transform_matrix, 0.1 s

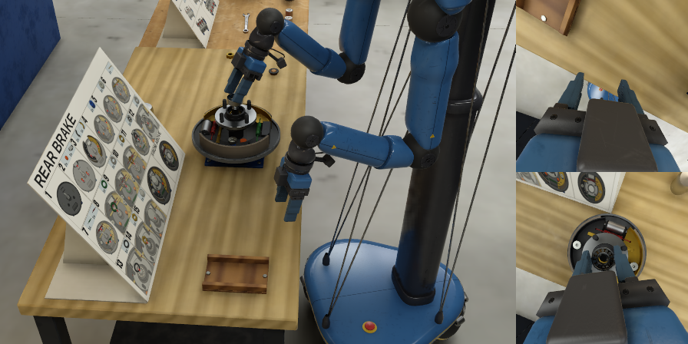R 471 -128 1057, 49 13 -86, 26 -96 0, 43. L 401 244 949, 21 2 -98, 9 -100 0, 65. Base. Camera 677 1421 2038, -13 -77 -63, -98 18 -1
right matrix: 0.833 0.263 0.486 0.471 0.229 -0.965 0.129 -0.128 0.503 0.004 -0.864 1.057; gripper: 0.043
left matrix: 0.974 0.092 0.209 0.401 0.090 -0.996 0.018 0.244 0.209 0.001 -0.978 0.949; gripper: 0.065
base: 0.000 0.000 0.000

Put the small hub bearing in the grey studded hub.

right matrix: 0.833 0.263 0.486 0.471 0.229 -0.965 0.129 -0.128 0.503 0.004 -0.864 1.051; gripper: 0.033
